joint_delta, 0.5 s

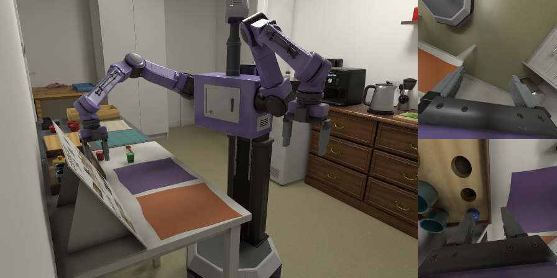R joints 121 32 36 78 -20 -67 -43, 600 -220 78, 4 26 -97, -98 18 1, 56. L joints 157 -14 -55 114 51 -78 -42, 349 477 234, 0 0 -100, 0 100 0, 94. Torso joints 659. Base. Camera 1108 788 503, -72 -63 -31, -66 75 1

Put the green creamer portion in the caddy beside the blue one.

R769559277864353679767500 L500499500501500501499500 B500500500
